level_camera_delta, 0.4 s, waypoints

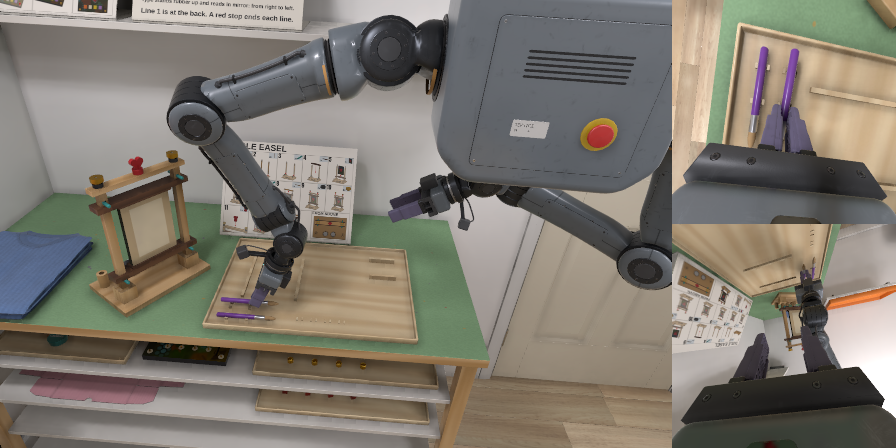R 164 505 899, -85 51 14, -17 -1 -99, 46. L -163 757 856, -42 91 3, 6 -1 100, 11. Base. Camera 1593, 3 52 85, 100 -5 0

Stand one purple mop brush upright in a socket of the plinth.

R500500500 L500341499500500500489 B500500500
